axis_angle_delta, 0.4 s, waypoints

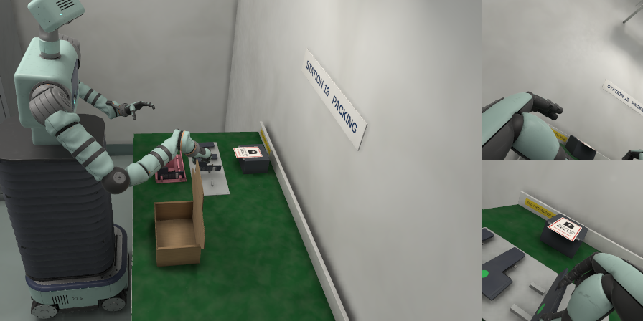R 559 -125 80, -1 35 -94, 100 2 0, 24, tips 12 13 105, 12 63 105, 5 37 56. L 332 246 97, 41 -91 4, -82 -38 -42, 81, tips 13 10 103, 18 -89 104, 3 -89 105. Base. Camera 336 -1483 1123, 22 77 -59, 97 -20 11

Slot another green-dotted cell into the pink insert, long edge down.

right position: -3.7 0.9 4.5; rotation: -0.96 -0.24 0.12 0.6; gripper: 1.7; thumb: 0.0 0.4 0.0; index: 0.0 -0.4 -0.1; middle: 0.0 0.0 0.0
left position: 0.0 0.0 0.0; rotation: 0.79 -0.56 0.23 0.1
base: 0.0 0.0 0.0
